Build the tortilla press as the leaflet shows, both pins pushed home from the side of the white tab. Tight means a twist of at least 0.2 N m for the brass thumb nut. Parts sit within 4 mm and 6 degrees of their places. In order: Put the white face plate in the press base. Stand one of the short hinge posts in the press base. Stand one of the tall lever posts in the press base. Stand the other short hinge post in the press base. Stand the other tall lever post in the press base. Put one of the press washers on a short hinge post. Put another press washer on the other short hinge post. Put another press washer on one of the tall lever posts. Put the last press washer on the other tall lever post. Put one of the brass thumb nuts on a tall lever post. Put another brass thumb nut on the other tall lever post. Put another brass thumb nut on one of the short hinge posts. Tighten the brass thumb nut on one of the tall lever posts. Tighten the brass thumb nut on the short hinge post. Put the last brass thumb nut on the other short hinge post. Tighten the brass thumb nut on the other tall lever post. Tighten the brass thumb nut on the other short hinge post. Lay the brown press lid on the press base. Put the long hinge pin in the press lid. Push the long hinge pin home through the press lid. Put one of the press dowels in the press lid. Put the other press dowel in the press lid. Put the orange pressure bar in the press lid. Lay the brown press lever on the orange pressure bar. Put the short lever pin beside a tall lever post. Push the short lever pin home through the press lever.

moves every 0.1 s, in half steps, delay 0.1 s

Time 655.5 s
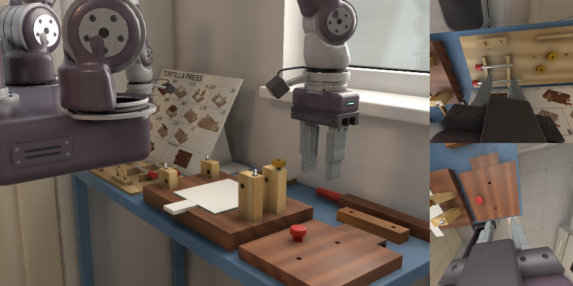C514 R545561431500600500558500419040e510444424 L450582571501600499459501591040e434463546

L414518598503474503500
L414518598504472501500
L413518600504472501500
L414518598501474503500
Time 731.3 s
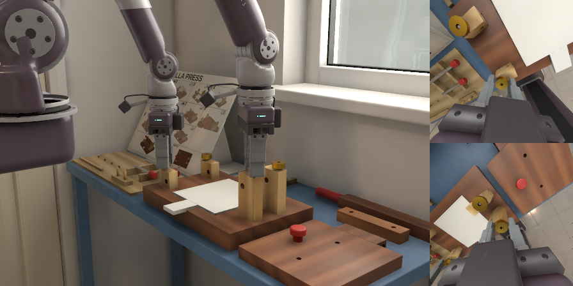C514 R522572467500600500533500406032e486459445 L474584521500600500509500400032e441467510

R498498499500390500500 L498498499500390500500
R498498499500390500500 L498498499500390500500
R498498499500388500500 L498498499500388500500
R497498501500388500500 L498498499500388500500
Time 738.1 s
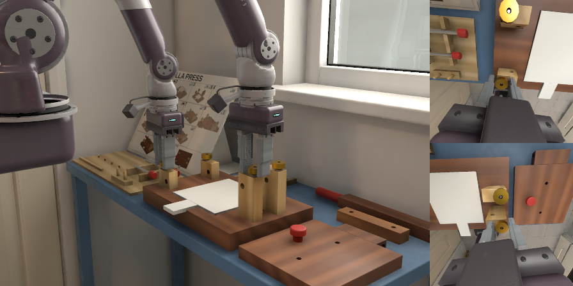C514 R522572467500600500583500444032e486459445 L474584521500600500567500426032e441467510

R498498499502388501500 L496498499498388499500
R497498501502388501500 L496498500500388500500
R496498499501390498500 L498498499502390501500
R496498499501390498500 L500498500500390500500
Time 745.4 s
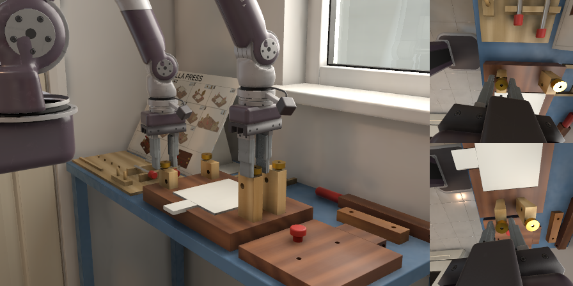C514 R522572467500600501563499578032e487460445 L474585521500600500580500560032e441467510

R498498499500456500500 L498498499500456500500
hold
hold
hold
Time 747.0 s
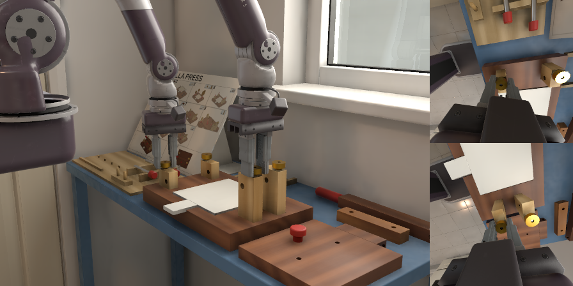C514 R522572467500600501590500543024e487459444 L474585521500600500598500520026e441467510

R496498499500586500500 L497498497498590499500
R496498499500594500500 L494498498500596500500
R496498499500600500500 L494498498500602500500
R496498499500594500500 L494498498500594500500
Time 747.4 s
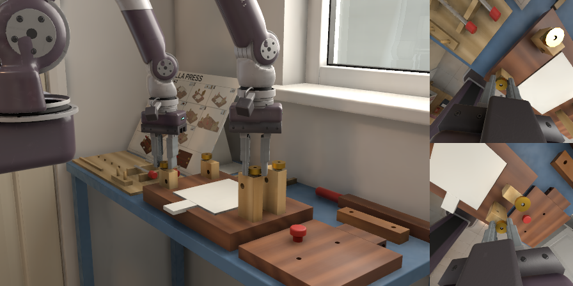C514 R522572467500600500595500468024e486459444 L474585521501600500584499446026e441467510

R496498499500582500500 L494498498499582502500
R496498499500574500500 L494498498499576502500
R496498499500572500500 L494498498500574500500
R496498499500574500500 L494498498500574500500
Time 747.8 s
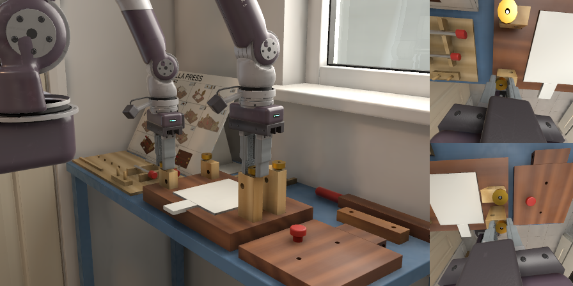C514 R523572467500600501558500419024e486459444 L474585521501600500536499407026e441467510

R496498499500572500500 L494498498500574500500
R496498500500572500500 L494498500500574500500
R496498500500572500500 L494498500501572503500
R496498500500572500500 L494498500501572503500
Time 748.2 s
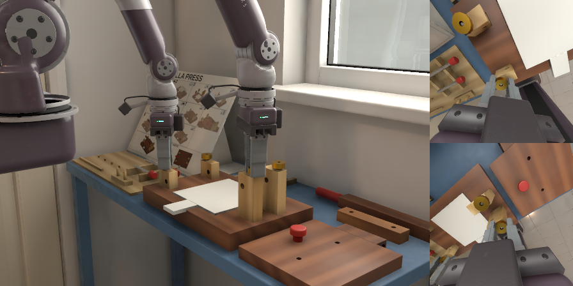C514 R523572467500600501505501400024e486459444 L474585521501600500481500402026e441467510

R496498500500572500500 L494498500500574500500
R496498500500572500500 L496498500500574500500
R496498500500574500500 L496498500500574500500
R496498500500574500500 L496498500500574500500
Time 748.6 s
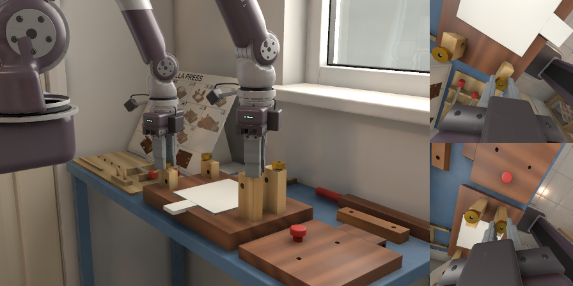C514 R523572467500600501452501412024e486459444 L474585521501600500432500426026e441467510

R496498500500570500500 L496498500500570500500
R496498500500552500500 L496498500500554500500
R498498499500476500500 L498498499500474500500
R498498499500456500500
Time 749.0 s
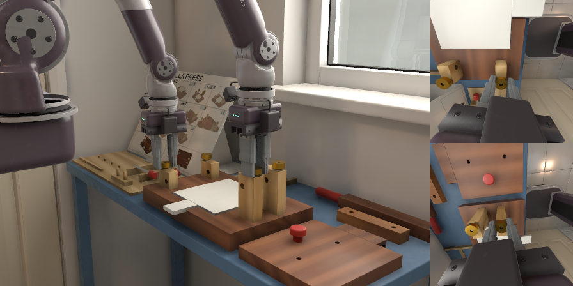C514 R522572467501600501423501436025e486459445 L474585521501600500409500458026e441467510

hold
hold
hold
R498498499500516500500 L498498499500522500500
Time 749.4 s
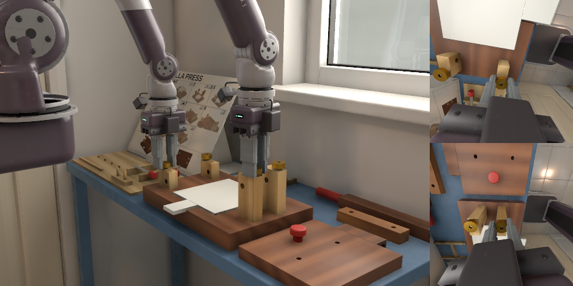C514 R522572467500600501434501425024e486460445 L474585521500600500418500443026e441467510

R498498499500534500500 L498498499500544500500
R498498499500544500500 L498498499500552500500
R498498499500542500500 L498498499500548500500
R498498499500526500500 L498498499500530500500
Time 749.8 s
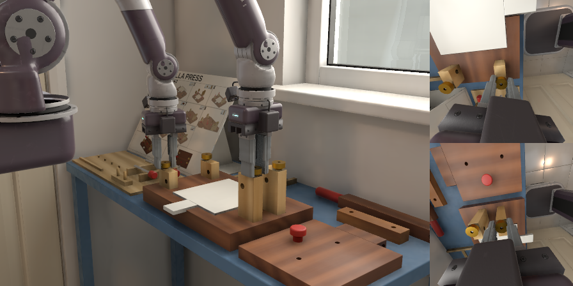C514 R522572467500600501418500443025e487460445 L474585521500600500404500472024e441467510

R498498499501510498500
hold
R498498499500502500500
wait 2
L498498499500520500500
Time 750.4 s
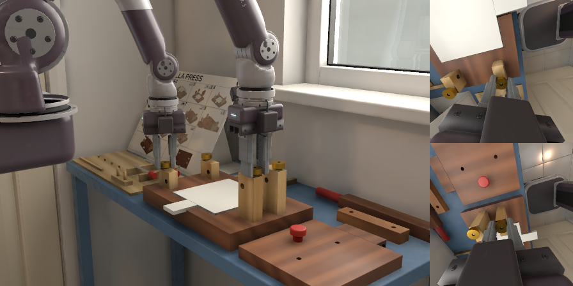C514 R522572467501600501414501449026e486460445 L474585521500600500402500480024e441467510

L498498499500540500500
L498498499500546500500
L498498499500546500500
L498498499500546500500
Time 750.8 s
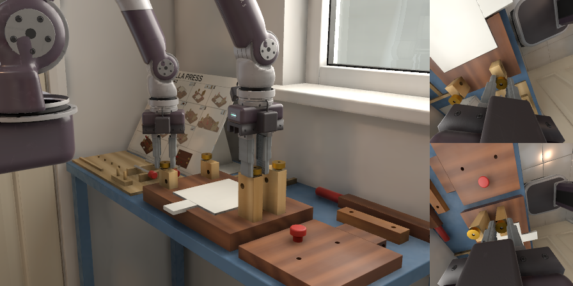C514 R522572467501600501414501450026e486460445 L474585521500600500400500507024e441467510

L498498499500544500500
L498498499501528498500
hold
L496498499500504500500
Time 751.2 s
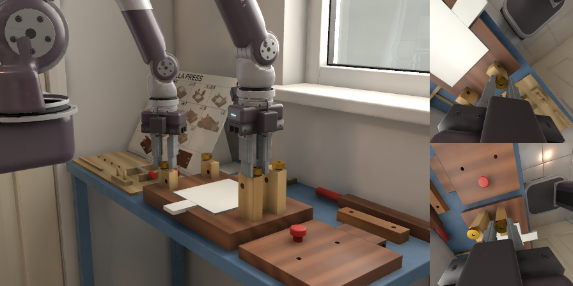C514 R522572467501600501414501450026e487460445 L474585521501600500405501531026e441467510

hold
hold
L498498499500518500500
L498498499500538500500
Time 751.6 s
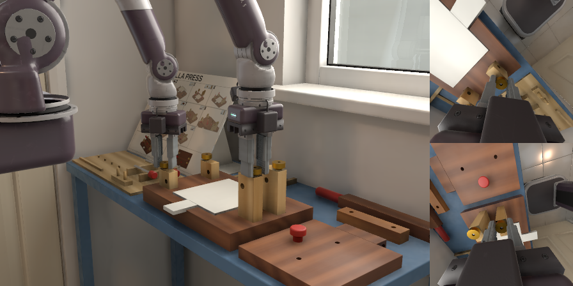C514 R522572467500600501414501450026e486460445 L474585521501600500406501533026e441467510

L498498499500544500500
L498498499500540500500
L498498499500526500500
hold
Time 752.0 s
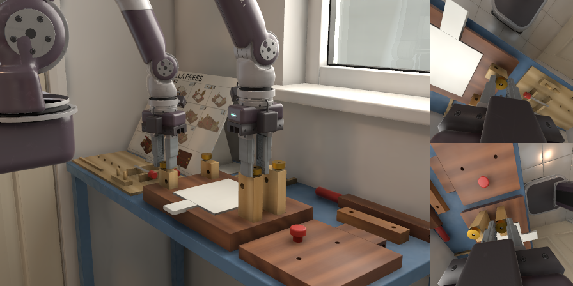C514 R522572467500600501414501450026e487460445 L474585521500600500420500560026e441467510

hold
L498498499500500500510
L498498499500500500506
L498500499500494500500
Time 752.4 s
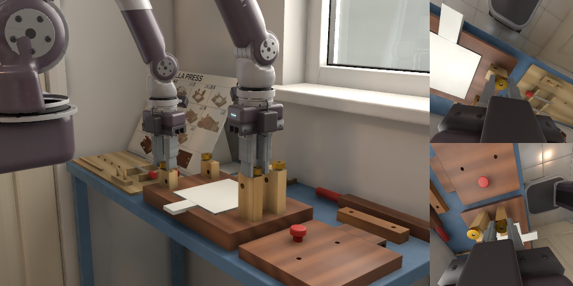C514 R522572467500600501414501450026e487460445 L474585521500600500421500561036e441467510

L497500501500468500500
L497498501500440500500
L498498499500416500500
L498498499500400500500
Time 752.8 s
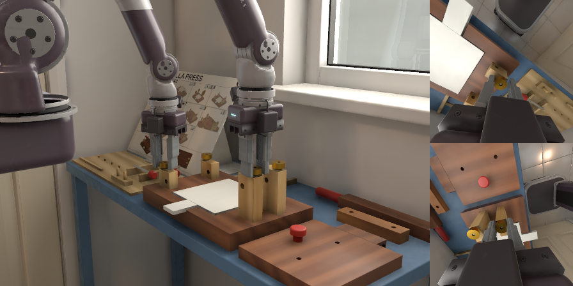C514 R522572467500600501414501450026e487460445 L474585521500600500405500532032e441467510

L498498499500394500500
L498498499500394500500
L496498499500392500500
L496498499500392500500
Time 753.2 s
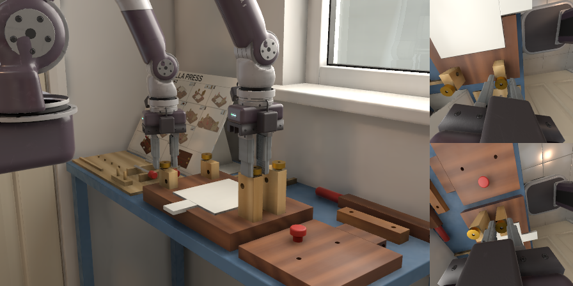C514 R522572467500600501414501450026e487460445 L474585521500600500411500454032e441467510

L498498499500394500500
L498498499500394500500
L498500499500394500500
L498500499500394500500
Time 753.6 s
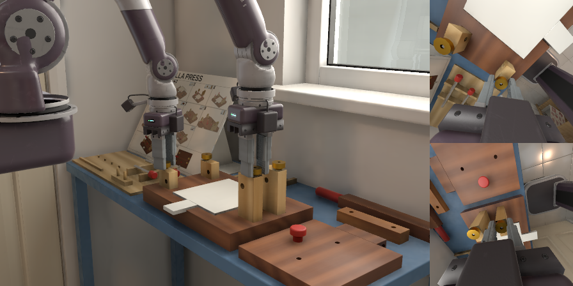C514 R522572467500600501414501450026e487460445 L474585521500600500473500404032e441467510

L498498499500408500500
L498498499500426500468
L498498499500456500500
hold
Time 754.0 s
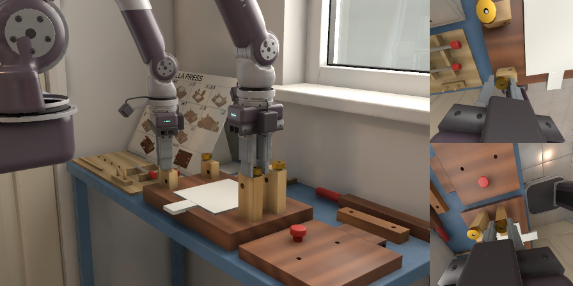C514 R522572467500600501414501450026e487460445 L474585521500600500536500407026e441467510

hold
hold
hold
L500498500500532500500
L500498500500562500500
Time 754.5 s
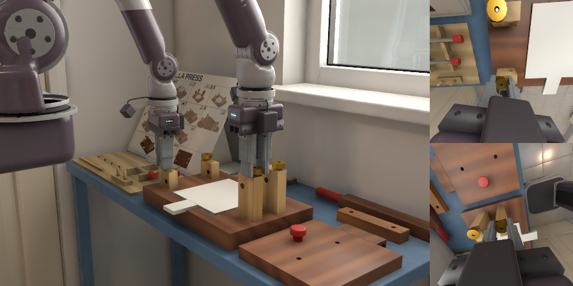C514 R522572467500600501414501450026e487460445 L474585521500600500535500406026e441467510

L498498499501572498500
L496498499501572498500
L498498499500572500500
L498498499500572500500
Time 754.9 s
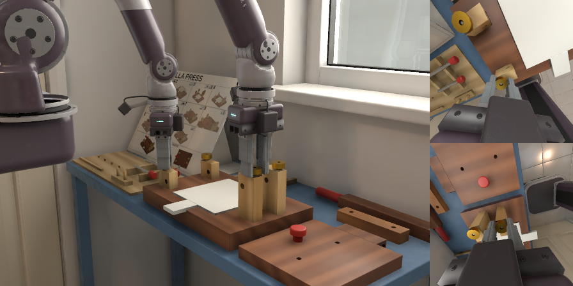C514 R522572467500600501414501450026e487460445 L474585521501600500482500402025e441467510

L498498499500576500500
L498498499500572500500
L498500499500552500500
L498500499500534500500
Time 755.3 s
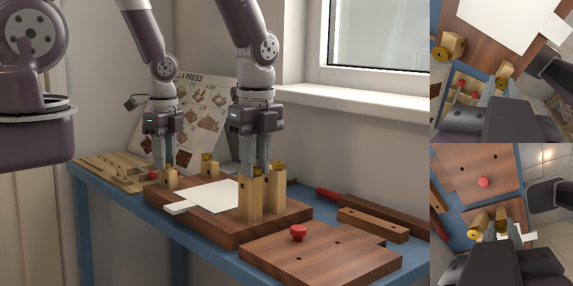C514 R522572467500600501414501450026e487460445 L474585521501600499434500425026e441467510

L498500499500524500500
L498498499500522500500
L498498499500524500500
L498498499500528500500
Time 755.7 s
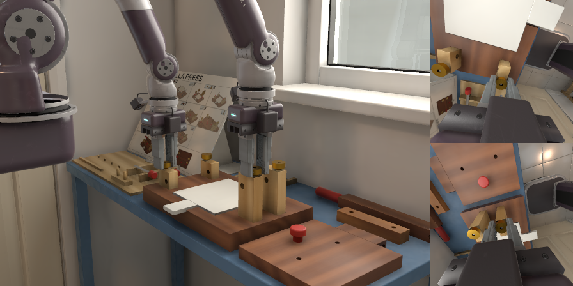C514 R522572467500600501414501450026e487460445 L474585521500600499421500439025e441467510

L498498499500500500500
hold
hold
hold
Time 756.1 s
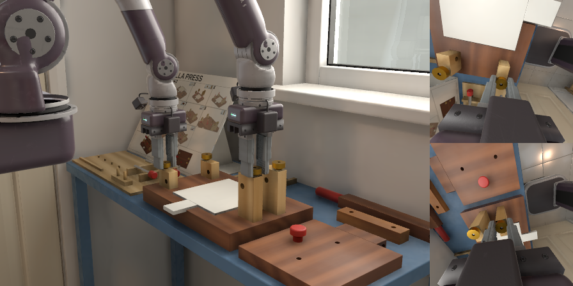C514 R522572467500600501414501450026e487460445 L474585521500600500420500441024e441467510

hold
L498498499500502500500
L498498499500518500500
L498498499500534500500
L498498499500542500500
L498498499500544500500
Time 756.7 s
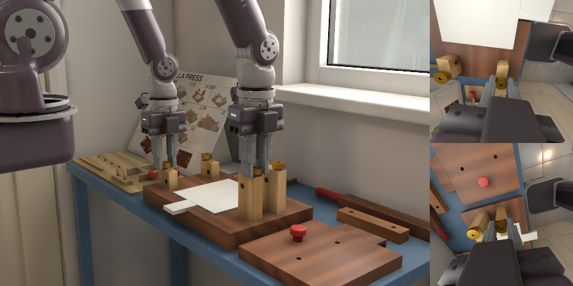C514 R522572467500600501414501450026e487460445 L474585521500600500411500454026e441467510

L498498499500542500500
L498498499500538500500
L498498499500524500500
hold
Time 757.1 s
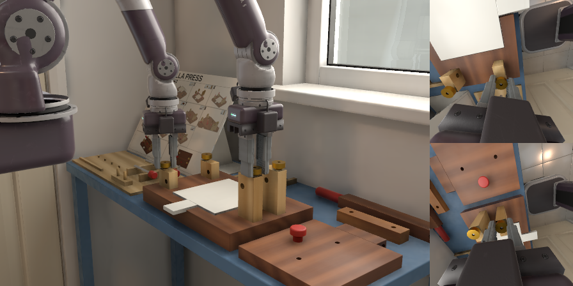C514 R522572467500600501414501450026e487460445 L474585521500600500402500482026e441467510

hold
L498498499501520498500
L498498499501540498500
L498498499500544500500
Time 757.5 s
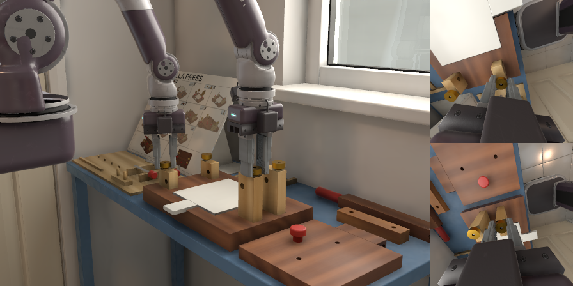C514 R522572467500600501414501450026e487460445 L474585521501600500400501494026e441467510

L498498499500544500500
L498498499500544500500
L498498499500544500500
L498500499500528500500
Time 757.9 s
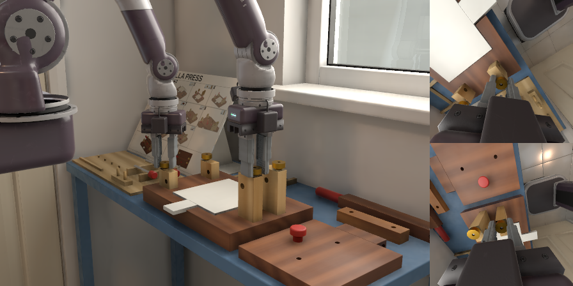C514 R522572467500600501414501450026e487460445 L474585521500600500404500527026e441467510

hold
hold
L498500499498518499500
L498500499498536499500
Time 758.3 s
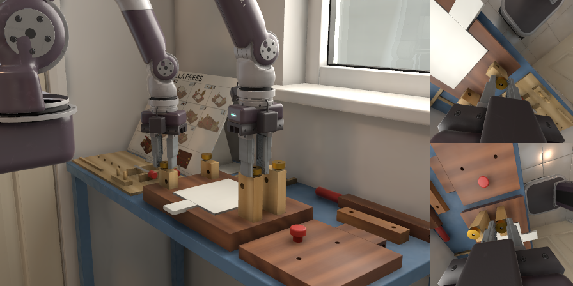C514 R522572467500600501414501450026e487460445 L474585521500600500407500536026e441467510

L497498501500540500500
L497498501500536500500
L498498499500522500500
hold
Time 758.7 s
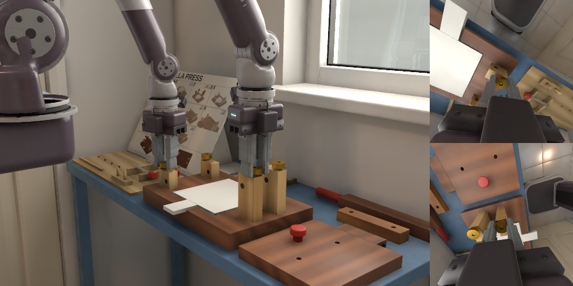C514 R522572467500600501414501450026e487460445 L474585521500600499420501560026e441467510

hold
L496498499500500500510
L496498499500500500506
hold
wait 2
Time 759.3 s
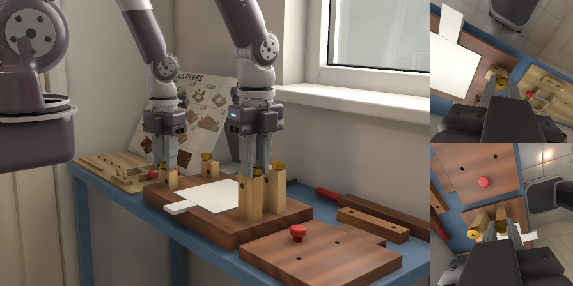C514 R522572467500600501414501450026e487460445 L474585521500600499421501561028e441467510

hold
L500498500500494500500
L500500500500470500500
L498500499500440500500
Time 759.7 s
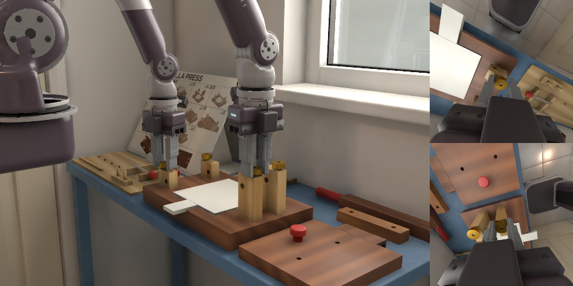C514 R522572467500600501414501450026e487460445 L474585521500600499418500557032e441468510

L498498499500414500500
L497498501500400500500
L497498501502394501500
L498498499502392501500
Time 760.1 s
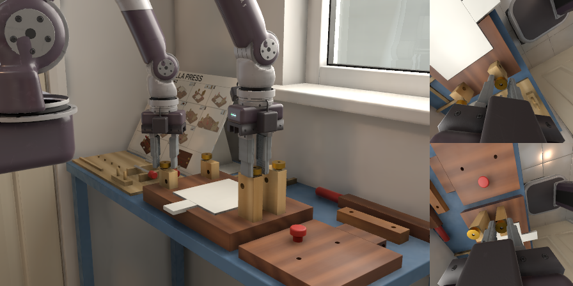C514 R522572467500600501414501450026e487460445 L474585521500600499400500493032e441467510

L499498497500394500500
L498498499500394500500
L498498499500394500500
L498498499500392500500
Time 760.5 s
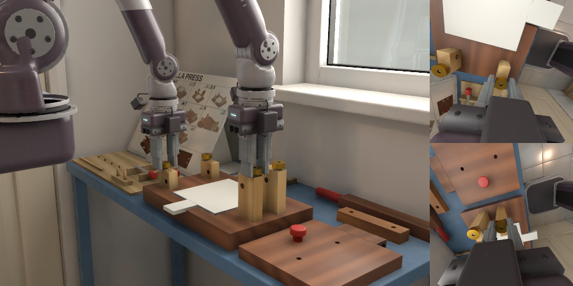C514 R522572467500600501414501450026e487460445 L474585521500600500437500423032e441467510

L498498499500392500500
L498498499500394500500
L498498499500408500500
L498500499500426500468
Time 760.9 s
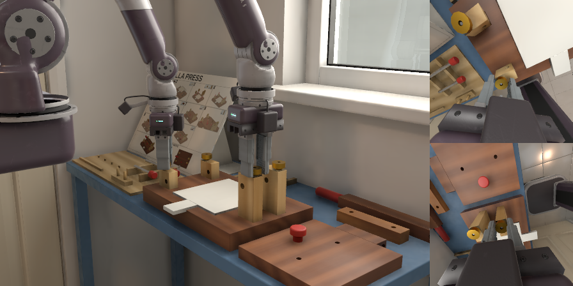C514 R522572467500600501414501450026e487460445 L474585521500600500512500401032e441467510

L498500499500458500500
L498498499500486500500
hold
hold
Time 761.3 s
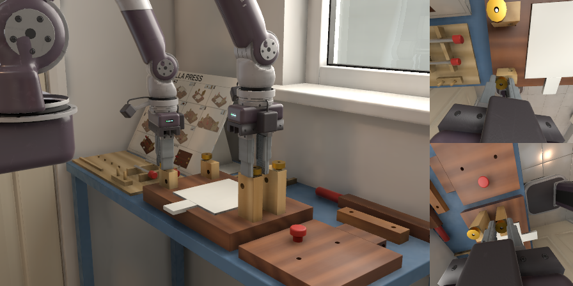C514 R522572467500600501414501450026e487460445 L474585521500600500538500408026e441467510

hold
L498498499500520500500
L498498499500540500500
L498498499500546500500
L498498499500546500500
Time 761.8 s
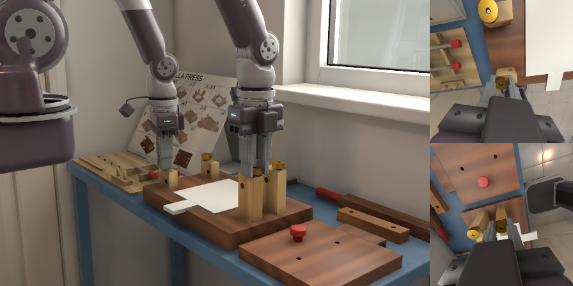C514 R522572467500600501414501450026e487460445 L474585521500600500520500402026e441467510

L498498499500546500500
L498498499500542500500
L498498499500526500500
hold
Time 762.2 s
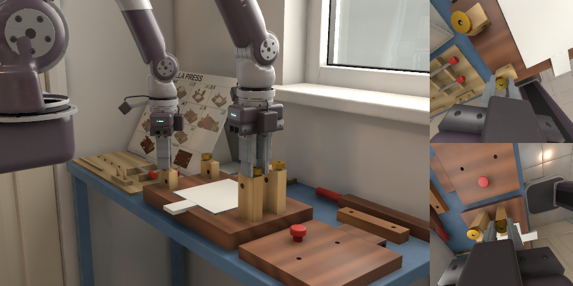C514 R522572467500600501414501450026e487460445 L474585521500600500489500401025e441467510

hold
L498498499500518500500
L498498499498534499500
L498498499499542497500
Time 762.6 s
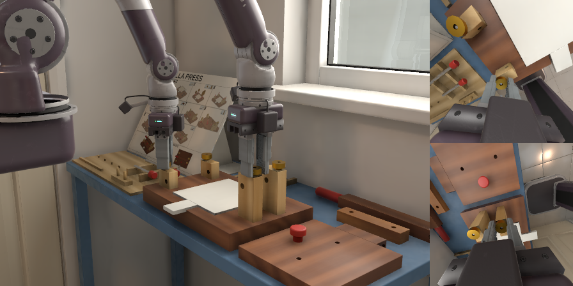C514 R522572467500600501414501450026e487460445 L474585521500600500479500402025e441467510

L498498499501538498500
L498498499500524500500
hold
hold
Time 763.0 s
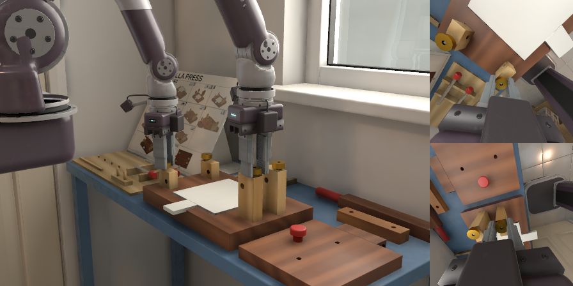C514 R522572467500600501414501450026e487460445 L474585521500600499458499409026e441467510

L498498499500520500500
L498498499500542500500
L498498499500548500500
L498500499500544500500
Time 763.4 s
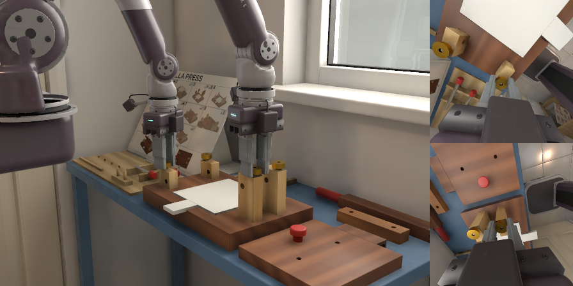C514 R522572467500600501414501450026e487460445 L474585521500600499441499420026e441467510

L498500499500526500500
hold
hold
L498498499500524500500
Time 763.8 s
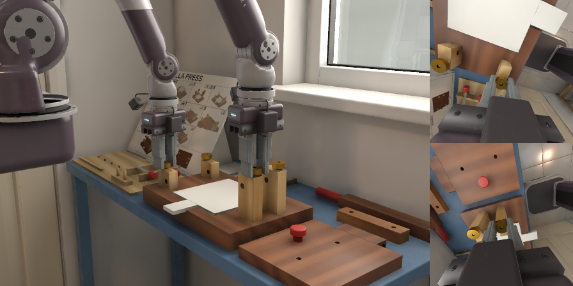C514 R522572467500600501414501450026e487460445 L474585521500600499428500430025e441467510

L498498499500548500500
L498498499501556498500
L498498499501554498500
L498498499500534500500
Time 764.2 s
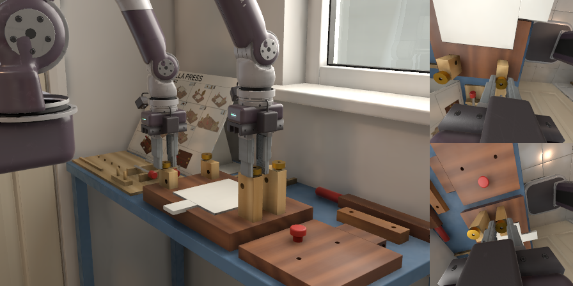C514 R522572467500600501414501450026e487460445 L474585521501600500409500458026e441467510

hold
hold
L498498499500522500500
L498498499500542500500
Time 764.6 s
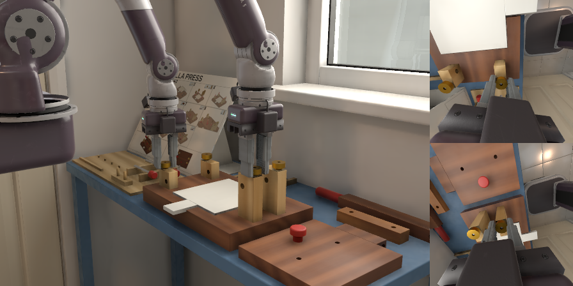C514 R522572467500600501414501450026e487460445 L474585521500600500405500468026e441467510

L498500499500548500500
L498500499500546500500
L498498499500528500500
hold
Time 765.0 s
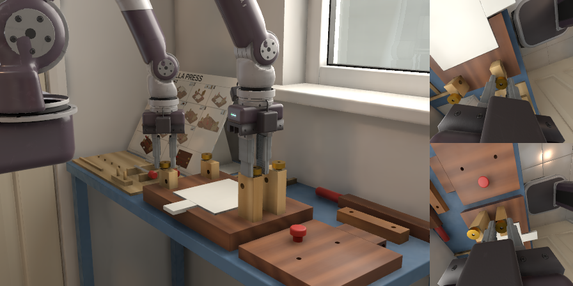C514 R522572467500600501414501450026e487460445 L474585521500600500400500502025e441467510

hold
R498498499500500500510 L498498499500498500511
hold
hold
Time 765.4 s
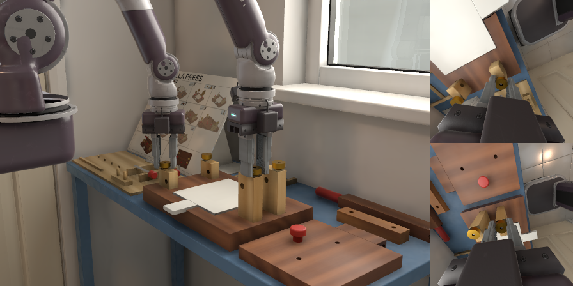C514 R522572467500600501414501449036e487460445 L474585521500600500400500503036e441467510

hold
R498496499 L498496499
R498486499 L498484499
R498474499500502500500 L496470500
R501464496500508500500 L491460512500488500500
